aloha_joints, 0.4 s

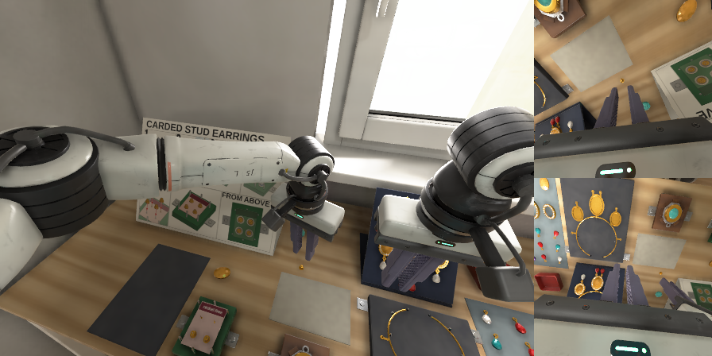R joints 120 62 -108 137 -83 87 -83, 337 -240 160, 13 -6 -99, 41 91 0, 14. L joints 96 -9 -104 68 -83 72 -147, 471 -128 69, 9 -9 -99, 68 73 0, 21. Torso joints 282. Base. Camera 157 -10 516, 80 -9 -60, -11 -99 0
[1.676, -0.154, -1.823, 1.190, -1.441, 1.251, -2.562, 0.16, 2.092, 1.077, -1.890, 2.391, -1.440, 1.513, -1.451, 0.11, 0.282, 0.000, 0.000, 0.000]

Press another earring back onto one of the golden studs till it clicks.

[1.660, -0.165, -1.835, 1.176, -1.455, 1.233, -2.560, 0.16, 2.091, 1.077, -1.890, 2.390, -1.440, 1.512, -1.450, 0.11, 0.282, 0.000, 0.000, 0.000]
